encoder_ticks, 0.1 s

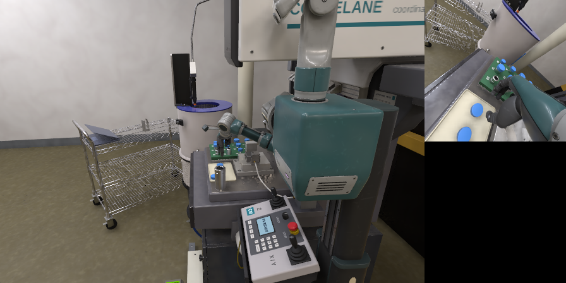R joints -32 37 55 108 18 -88 54, 218 -645 86, 0 -1 -100, 7 -100 1, 35, tips 15 22 125, 24 72 126, 6 72 125, -10 41 66, -22 40 59. Torso joints 788. Base. Camera 293 559 610, -2 -93 -36, -100 3 -3
1687,2466,2676,3282,2256,1046,2661,35,15,22,125,24,72,126,6,72,125,-10,41,66,-22,40,59,788,0,0,2048

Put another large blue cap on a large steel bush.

1708,2448,2625,3279,2213,1052,2702,35,15,22,124,24,72,126,6,72,125,-10,41,65,-22,40,59,788,0,0,2048
